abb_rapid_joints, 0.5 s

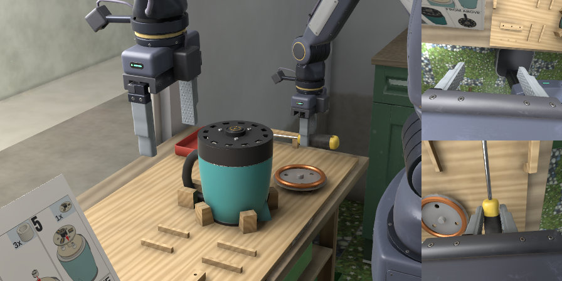R joints -10 43 -37 103 11 35 -24, 446 -321 74, -1 1 -100, -5 -100 -1, 28. L joints 18 4 0 88 -15 83 -17, 380 398 359, 0 -7 -100, 0 -100 7, 93. Torso joints 580. Base. Camera -36 1041 652, 45 -81 -38, -88 -48 -2
T_ROB_R: MoveAbsJ [-9.9,43.1,-37.4,103.0,10.8,35.0,-23.7], vmax, fine, tool0;
T_ROB_R: g_MoveTo 27.9;
T_ROB_L: MoveAbsJ [18.4,3.9,-0.1,87.8,-15.3,83.3,-17.2], vmax, fine, tool0;
T_ROB_L: g_MoveTo 93.2;
Set_torso [579.6];
Set_base [0.0,0.0,0.0];

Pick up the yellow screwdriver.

T_ROB_R: MoveAbsJ [-20.4,36.0,-44.9,102.9,15.0,52.8,-6.6], vmax, fine, tool0;
T_ROB_R: g_MoveTo 0.5;
T_ROB_L: MoveAbsJ [12.4,1.1,5.2,98.4,-5.2,80.1,-6.3], vmax, fine, tool0;
T_ROB_L: g_MoveTo 47.0;
